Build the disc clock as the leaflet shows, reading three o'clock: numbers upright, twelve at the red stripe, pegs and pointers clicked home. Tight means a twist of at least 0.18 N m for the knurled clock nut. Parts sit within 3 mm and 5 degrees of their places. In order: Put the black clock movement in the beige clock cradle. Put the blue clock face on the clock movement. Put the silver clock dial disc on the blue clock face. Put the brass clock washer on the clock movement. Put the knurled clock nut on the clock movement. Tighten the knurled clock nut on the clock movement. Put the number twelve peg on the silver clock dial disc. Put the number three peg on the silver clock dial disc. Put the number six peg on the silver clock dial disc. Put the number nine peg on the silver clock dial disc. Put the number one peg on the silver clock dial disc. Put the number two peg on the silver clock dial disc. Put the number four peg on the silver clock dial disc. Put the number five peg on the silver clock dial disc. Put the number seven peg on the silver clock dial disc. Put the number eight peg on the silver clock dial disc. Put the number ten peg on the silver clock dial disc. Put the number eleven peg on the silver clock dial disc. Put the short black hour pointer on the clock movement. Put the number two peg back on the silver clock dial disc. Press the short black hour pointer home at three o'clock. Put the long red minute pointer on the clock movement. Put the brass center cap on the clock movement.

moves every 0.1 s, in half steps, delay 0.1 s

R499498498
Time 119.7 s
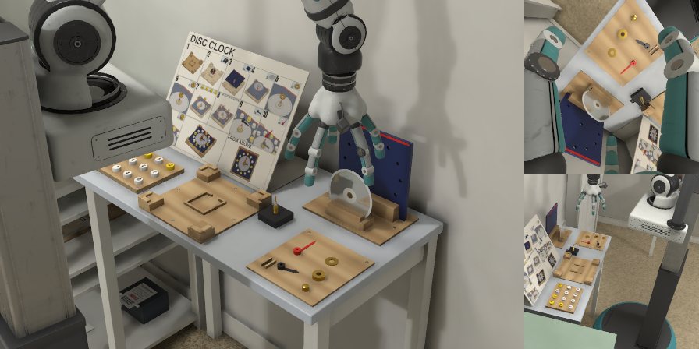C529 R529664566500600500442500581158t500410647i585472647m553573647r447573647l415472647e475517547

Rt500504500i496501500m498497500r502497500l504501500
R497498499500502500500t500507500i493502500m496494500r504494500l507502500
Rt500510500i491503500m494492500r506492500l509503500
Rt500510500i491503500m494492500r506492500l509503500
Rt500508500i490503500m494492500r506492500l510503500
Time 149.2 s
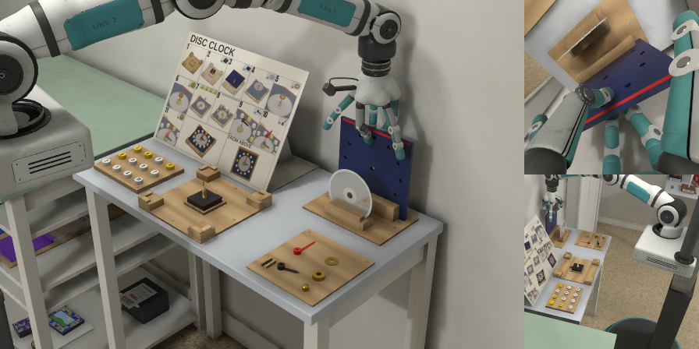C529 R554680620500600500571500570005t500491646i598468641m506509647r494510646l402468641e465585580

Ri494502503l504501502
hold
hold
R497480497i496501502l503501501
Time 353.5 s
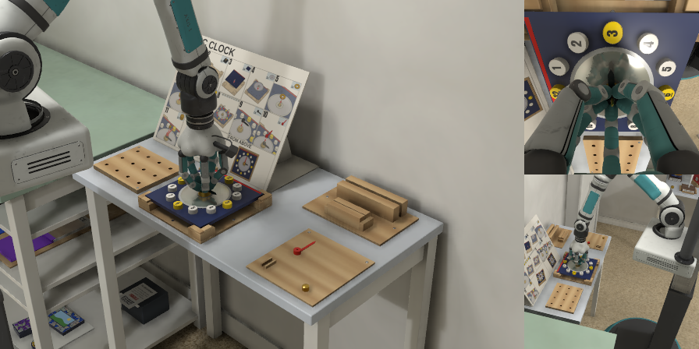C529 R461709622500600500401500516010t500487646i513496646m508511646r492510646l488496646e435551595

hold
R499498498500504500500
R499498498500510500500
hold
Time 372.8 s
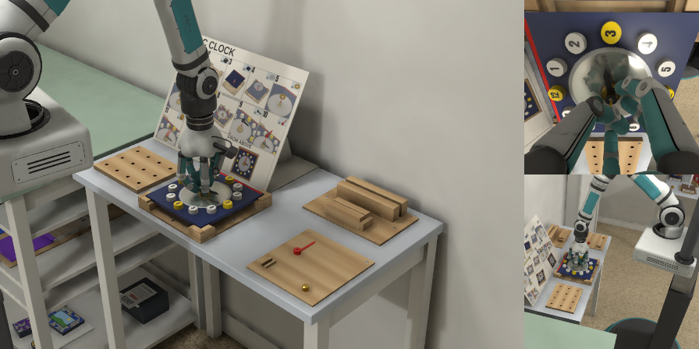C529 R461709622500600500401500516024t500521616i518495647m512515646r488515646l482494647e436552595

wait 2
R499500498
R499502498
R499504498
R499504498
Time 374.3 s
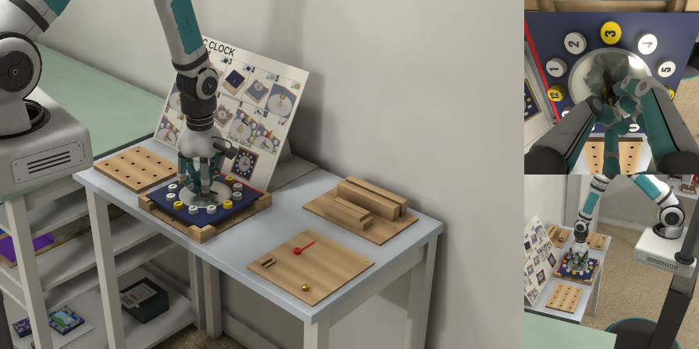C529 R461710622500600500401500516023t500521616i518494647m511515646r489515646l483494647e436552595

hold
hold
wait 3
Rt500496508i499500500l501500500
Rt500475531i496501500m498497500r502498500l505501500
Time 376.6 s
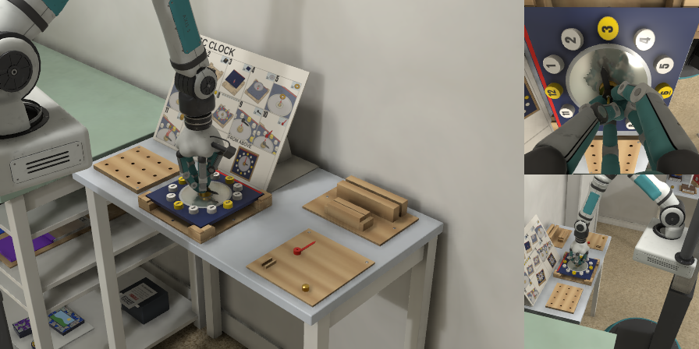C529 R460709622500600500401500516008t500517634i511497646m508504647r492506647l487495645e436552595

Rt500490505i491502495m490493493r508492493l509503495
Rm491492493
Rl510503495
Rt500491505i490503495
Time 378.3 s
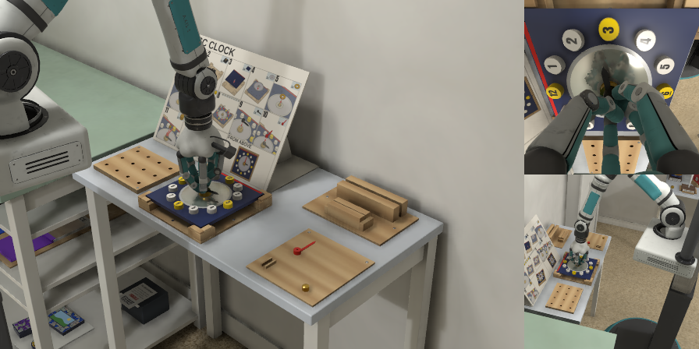C529 R461709622500600500401500516004t500509625i512497646m508506647r492507648l487495646e436552595

Rt500494503i493502496m493494495r504495497l508502496
Rt500499502i499501499m496498499r501498499l503501499
Rt500502500i502500500m498500500r499500500l499500500
Ri503499500
Rm497500499
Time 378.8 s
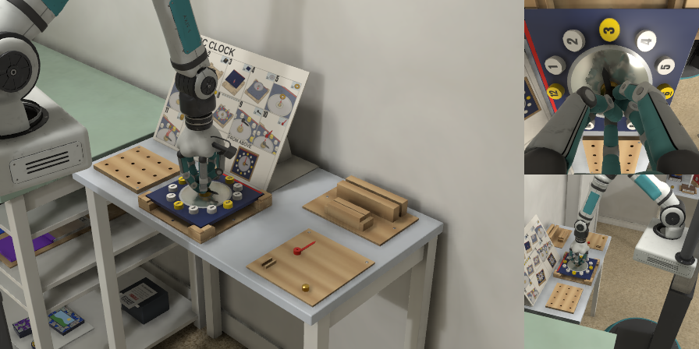C529 R461709622500600500401500516005t500509625i515498646m508507648r492508648l486496646e436552595

hold
Rt500494508i502499501m497501499r499501500
Rt500489515m495502499r500501500l499499501
R503514497t500487516i502498501
R503512497t500483517i501497501m494501499
Rt500479518i500499500r501499499
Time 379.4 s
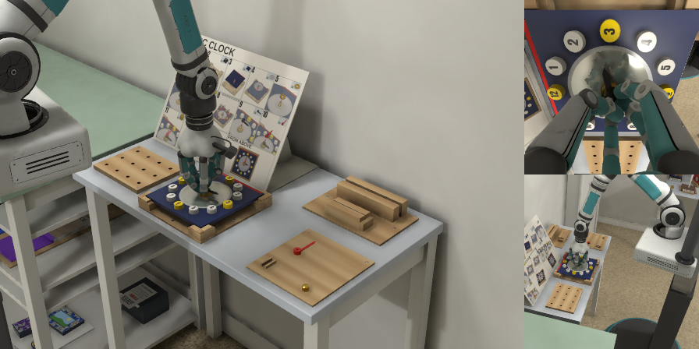C529 R461709622500600500401500516008t500511627i516496646m508510648r492510648l485495646e436552595

R501514497t500476519i499501500m496498498
R501512497t500474520i498501500r502498498l501501500
Rt500472519i496501500m497497497r502498499l502501500
R505512496t500471518i496501500m498498498
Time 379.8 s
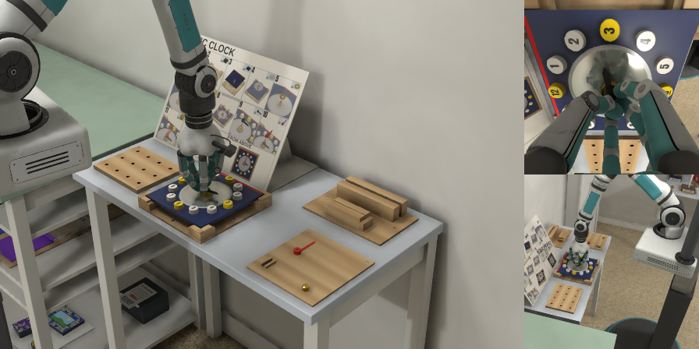C529 R461708622501600500401501516006t500509631i515496646m507510648r492509647l485495647e435551595

R505512496t500470518m498498499r501499500l503501500
R505512496t500469518i496501500
Rt500470517i495501499l503501499
R506512498t500472516l503501498
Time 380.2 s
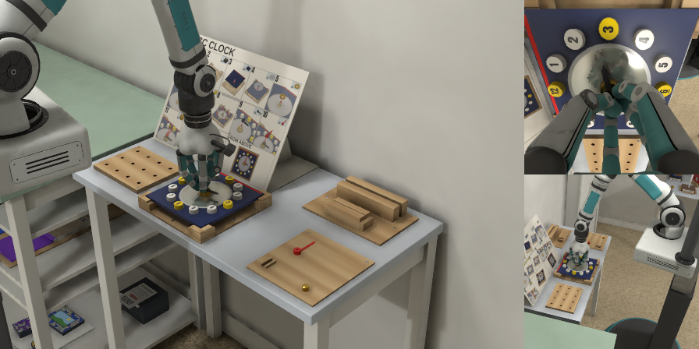C529 R460708622501600500401501516003t500505631i513496648m507509648r492509647l486495648e435551595

Rt500475515i494502498m498499499l504502498
R508514497t500477514
Rt500479513i493502497l504502498
Rt500480513i493502497
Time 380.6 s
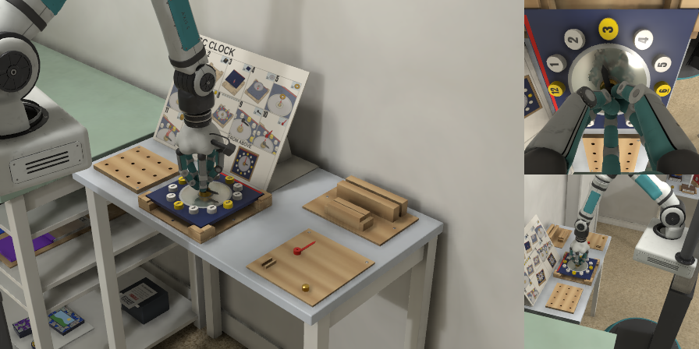C529 R461708622501600500401501516001t500502631i512497648m506510648r492509647l486496647e435551595

R506512498t500482512i493502496
R506504498t500480511i496501496m501501499r499502499l501500497
R504496499t500473513i500499496m503504499r497505499l497498497
R504488499t500467514i507497498m505506499r496507499l491497499
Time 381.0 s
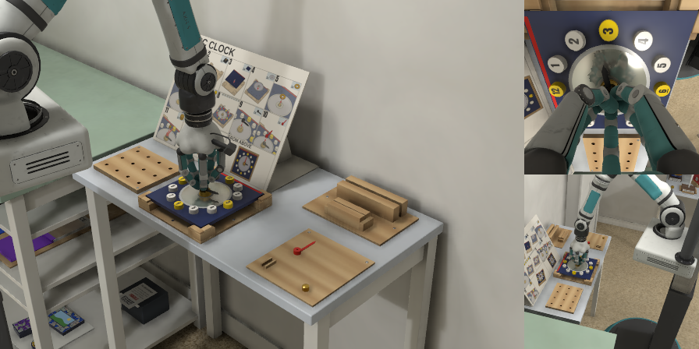C529 R461707622500600500401500516005t500495634i510497646m507511647r491511647l487496645e434550594

R505480496t500470511i512496501m506508500r495509500l487496502
R501478496t500488504i514496502m507510500r494509500l487496502
R497478497t500499501i513496502m507509500r494509500l489496501
R497484499t500503501l494498501
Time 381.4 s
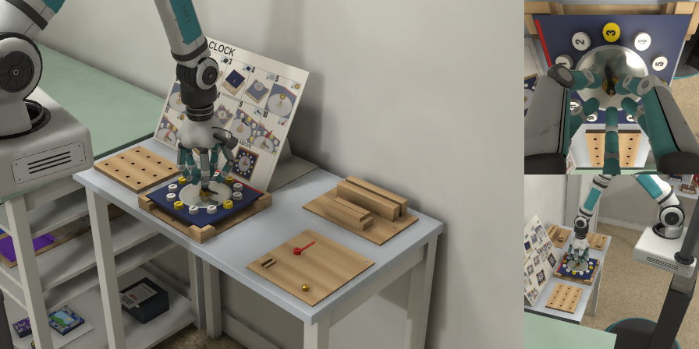C529 R461703621500600500401500516039t500468646i524492646m514521646r485521646l473491646e433547592

R499492498
Rl501500500
Rm501501500
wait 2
R506504494500520500500t500496500i504499500m503503500r498503500l496499500
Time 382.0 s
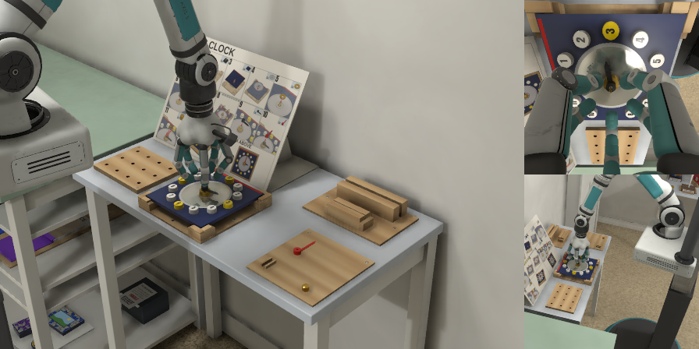C529 R461702622500600500401500516044t500470646i528491647m517524646r483524646l472491646e432546592

R511508490501540502500t500494500i506498500m504505500r496505500l494498500
R513510489501548502500
R511512490500548500500l497499500
R510516492500538500500
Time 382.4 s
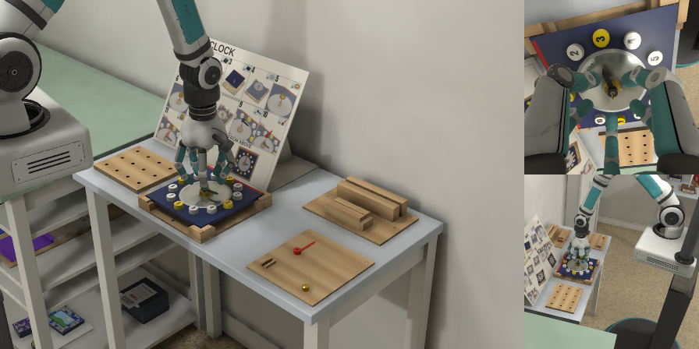C529 R464704620499600500410499543055t500464646i533489647m520529646r479529646l466489646e435548592

R508522493502524499500
R504524494502512499500
R501524497
R499520498
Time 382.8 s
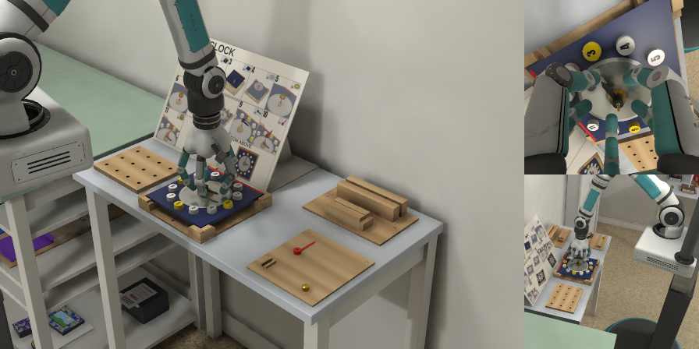C529 R465709619499600501418499557056t500464646i534489647m521529646r479529646l466489646e438552593

R499514498
hold
hold
hold
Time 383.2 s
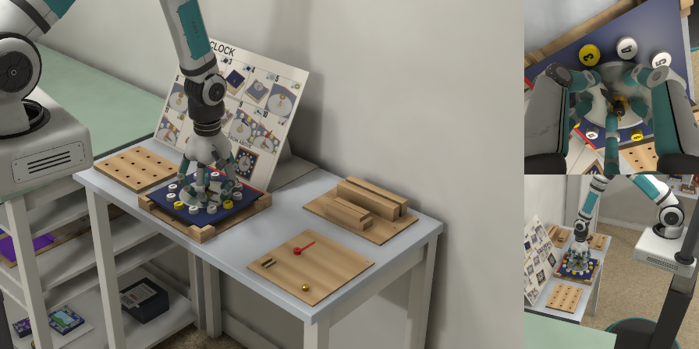C529 R465712619500600501418499557056t500464646i534489647m521529646r479529646l466489646e439554594

R499500498t500501500i498501500m499499500r501499500l501501500
R499502498t500504500i495502500m498496500r503496500l504502500
hold
Rt500504500i495502500m497496500r503496500l504501500
R499502498500500500500t500504500i495502500m497496500r503496500l505501500
Rt500504500i495501500m497496500r503496500
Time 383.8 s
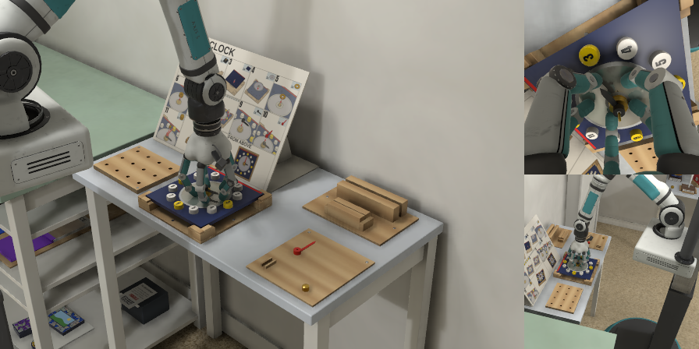C529 R465712619499600500418499557046t500469646i529491646m518525646r482525646l470490646e439554594

Rt500504500i495501500m497496500r503496500l504501500
Rt500499500i495501500m500501500r500501500l504502500
Ri495502500m500501500r500501500l504502500
Ri495502500l504501500
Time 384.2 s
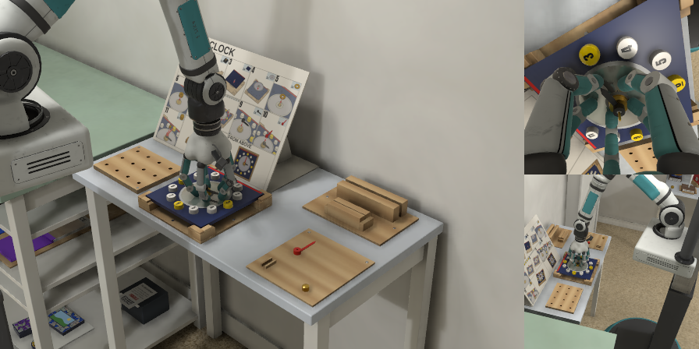C529 R465712619499600500418499557043t500470647i524492647m518524647r483524647l475492647e439554594

Ri495502500l505501500
Ri495502500l505501500
Ri495502500l505502500
Ri501500500l505502500
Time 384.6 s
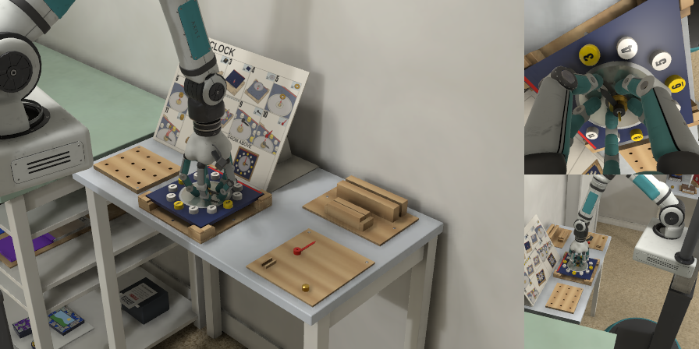C529 R465712619499600500418499557045t500469647i519494647m518524647r482524647l480493647e439554594

Ri501500500l505502500
Rl505502500
Rl505502500
R499504498l505502500
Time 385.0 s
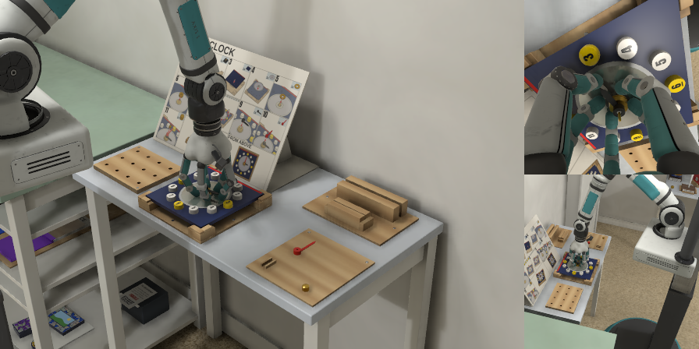C529 R465712619499600500418499557045t500469647i519494647m518524647r482524647l486495647e439554594

Rl505501500
Rl505501500
Rl505502500
R499504496t500506498i491503496m494492497r505492497l508502495
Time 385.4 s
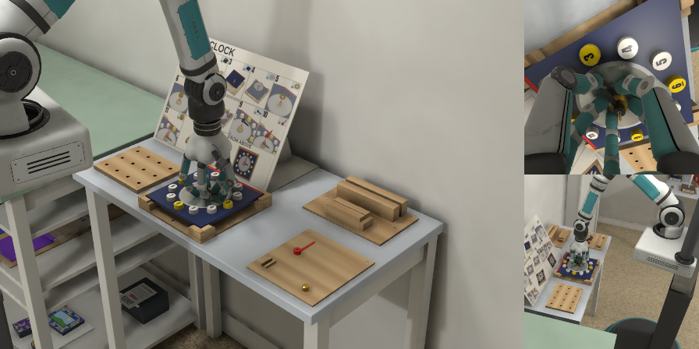C529 R465712620500600500418500557045t500469647i520494647m518524647r483524647l491497647e439554594

Rt500513495i482505490m488485492r511485492l515505489
Rt500517492i477507485m484479486r514480487l521507482
Ri484505490m484481488r513483489
Ri486503491r514487490l520505485
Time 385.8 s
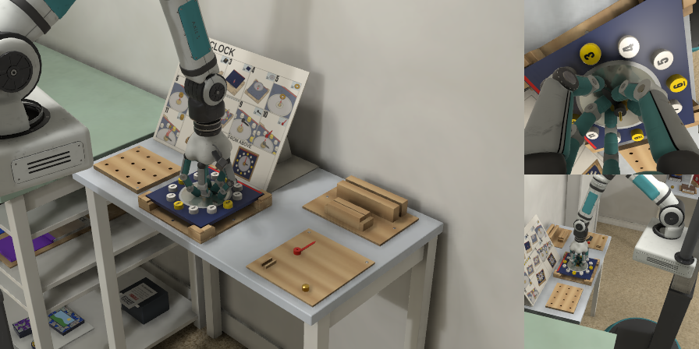C529 R465712620499600500418499557037t500473645i512498642m518522645r484518645l494499645e439554594

Rt500513494i485502491m484483489r514489491
Rm483483489l519505486
R500502494
R498506494i484501490r515490491
R498506494496502495500
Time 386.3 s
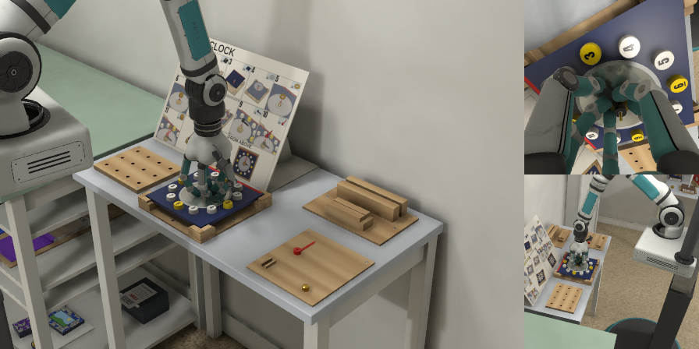C529 R465712620499600500417499556036t500474645i512498643m518521645r484517644l494498645e439554594

R498506494495500491500
R498508494494500489500m482484489r516491491
R498508494492502488500
R498508494491502486500i484504490m485483490r513487491l518507486
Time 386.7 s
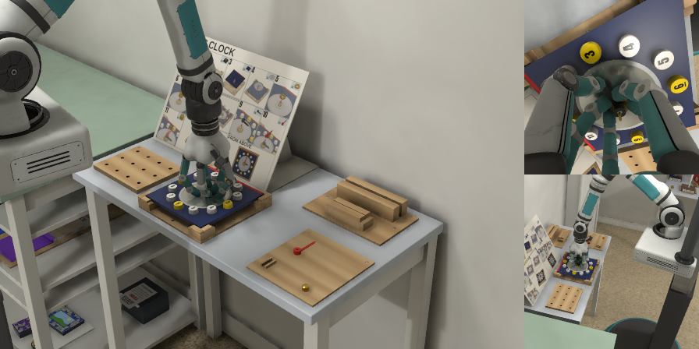C529 R465712620504600497417504556035t500473645i512497643m518521644r484516644l494497645e437554596

R498508494490502484500
R497508492490502484500
R500508494490502484500
hold
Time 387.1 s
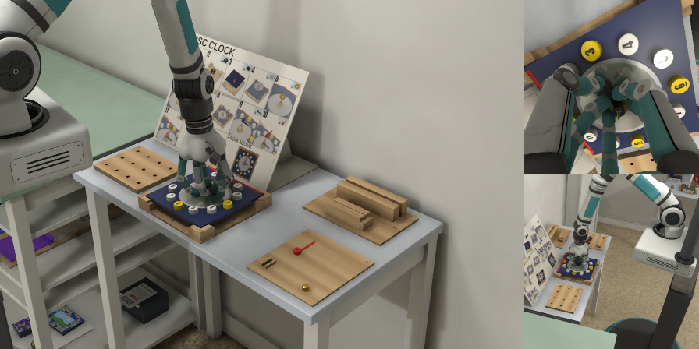C529 R464712620511599492418514555035t500472646i512497643m518520643r484514643l494496645e434554599

hold
hold
R501508491495504491500t500519490i479506485m481480488r516486488l523510480
R501508491492504488500i478506484m481479488r517485487l524510479
